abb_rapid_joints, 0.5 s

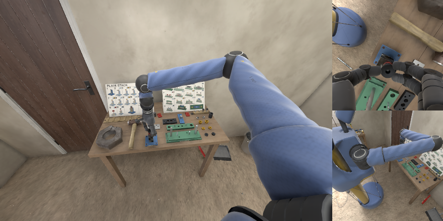R joints 99 27 -103 114 -78 3 160, 666 -41 908, 1 1 -100, 96 29 2, 23, tips 0 -25 159, 15 20 160, -15 20 160. Torso joints 671. Base. Head -14 38. Camera 141 -25 1499, 76 -19 -62, -24 -97 0
MoveAbsJ [98.8,26.9,-102.6,113.9,-78.3,2.6,159.5], vmax, fine, tool0;
g_MoveTo 23.0;
Set_thumb [0.0,-25.2,159.1];
Set_index [15.2,20.3,160.4];
Set_middle [-15.2,20.3,159.9];
Set_torso [671.3];
Set_base [0.0,0.0,0.0];
Set_head [-13.9,38.0];

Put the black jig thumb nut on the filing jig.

MoveAbsJ [98.7,26.9,-102.6,113.9,-78.3,2.5,160.2], vmax, fine, tool0;
g_MoveTo 26.5;
Set_thumb [0.0,-27.5,159.2];
Set_index [15.2,22.5,160.6];
Set_middle [-15.2,22.6,160.0];
